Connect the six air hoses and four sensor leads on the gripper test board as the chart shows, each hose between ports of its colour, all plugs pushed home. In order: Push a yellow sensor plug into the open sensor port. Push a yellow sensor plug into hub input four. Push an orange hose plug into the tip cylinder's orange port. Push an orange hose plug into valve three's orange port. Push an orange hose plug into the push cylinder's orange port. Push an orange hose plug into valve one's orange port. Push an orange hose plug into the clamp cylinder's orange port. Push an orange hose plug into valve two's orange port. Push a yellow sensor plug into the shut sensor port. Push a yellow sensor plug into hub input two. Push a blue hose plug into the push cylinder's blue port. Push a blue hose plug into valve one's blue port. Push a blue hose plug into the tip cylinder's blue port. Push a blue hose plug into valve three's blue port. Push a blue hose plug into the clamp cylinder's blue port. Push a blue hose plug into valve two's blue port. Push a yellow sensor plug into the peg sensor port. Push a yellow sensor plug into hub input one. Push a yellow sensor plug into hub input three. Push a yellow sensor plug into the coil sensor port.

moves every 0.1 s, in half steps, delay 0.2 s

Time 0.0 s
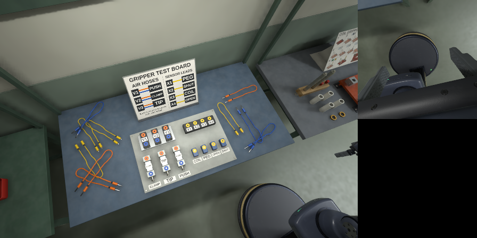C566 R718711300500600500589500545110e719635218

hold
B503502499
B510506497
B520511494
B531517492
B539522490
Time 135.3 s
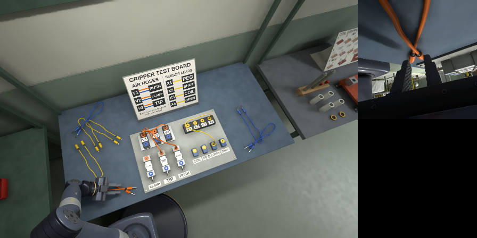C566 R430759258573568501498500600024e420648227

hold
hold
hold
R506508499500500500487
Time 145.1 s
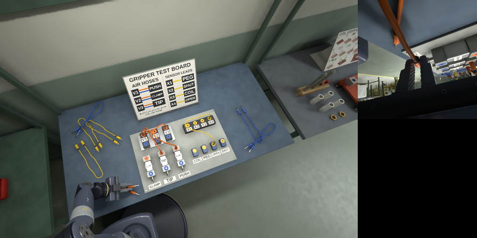C566 R447750260569572511484500599012e436641219

R485392482497530551500
R484396484501530552500
R480392485504530554500
R480392485508530553500
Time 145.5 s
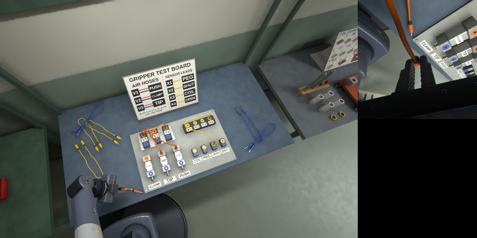C566 R444726256541591499504500600012e456635195

R480390487510530553500
R480388489513530553500
R477388495515532552500
R467392513519532552500
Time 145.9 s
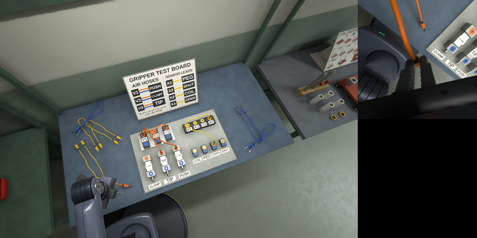C566 R440702253501600500526499596012e463638175

R456402534521530550500
R446430564525530547500
R436462590527530547500
R432492603526528541500
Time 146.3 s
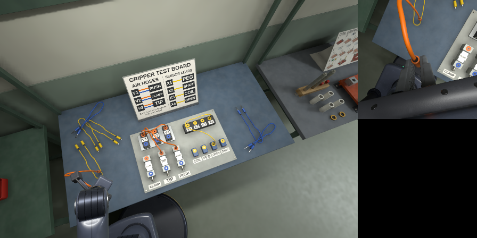C566 R431679257466592519548500588012e459641164

R434516606525524533500
R444550591517514522500
R463580570509506509500
R506598546
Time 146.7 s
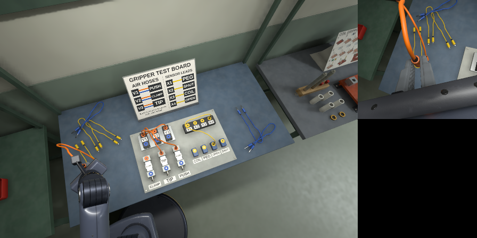C566 R417679278448574542564500577012e459639170

R552604527
R586592520500502500500
R602580524
R609568525
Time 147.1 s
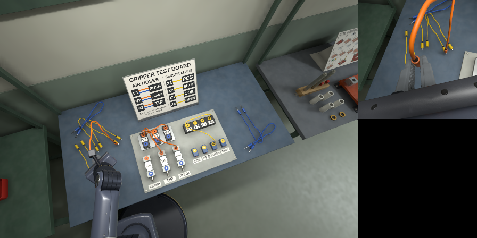C566 R421699287447572545564500576012e457637179

R613566526
R611566527
R607568525
R594578521
